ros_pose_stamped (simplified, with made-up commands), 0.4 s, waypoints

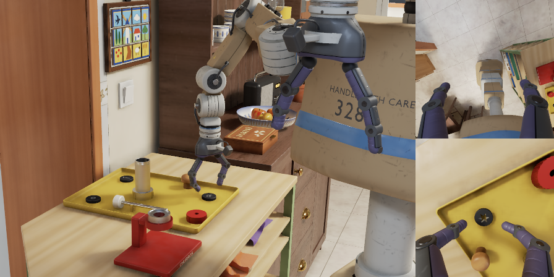R -73 -584 44, 0 0 -100, 99 -13 0, 62, tips 0 -40 141, 0 38 141. L 403 68 434, 0 0 -100, 0 -100 0, 126, tips 0 75 146, 0 -74 147. Base. Camera 1030 451 633, -70 -66 -28, -69 72 2
right_pose: {position: {x: -0.0726, y: -0.5841, z: 0.0443}, orientation: {x: 0.753, y: 0.658, z: 0.001, w: 0.000}}
right_gripper: {position: 0.0617}
right_thumb: {thumb_x: 0.0000, thumb_y: -0.0399, thumb_z: 0.1405}
right_index: {index_x: 0.0000, index_y: 0.0384, index_z: 0.1407}
left_pose: {position: {x: 0.4031, y: 0.0677, z: 0.4341}, orientation: {x: -1.000, y: 0.000, z: 0.001, w: 0.001}}
left_gripper: {position: 0.1261}
left_thumb: {thumb_x: 0.0000, thumb_y: 0.0746, thumb_z: 0.1460}
left_index: {index_x: 0.0000, index_y: -0.0741, index_z: 0.1465}
base: {forward: 0.0000, left: 0.0000, turn_left: 0.000}

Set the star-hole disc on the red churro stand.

right_pose: {position: {x: -0.0751, y: -0.5839, z: 0.0069}, orientation: {x: 0.750, y: 0.661, z: 0.001, w: 0.000}}
right_gripper: {position: 0.0515}
right_thumb: {thumb_x: 0.0000, thumb_y: -0.0359, thumb_z: 0.1340}
right_index: {index_x: 0.0000, index_y: 0.0316, index_z: 0.1309}
left_pose: {position: {x: 0.4033, y: 0.0675, z: 0.4341}, orientation: {x: -1.000, y: 0.000, z: 0.001, w: 0.001}}
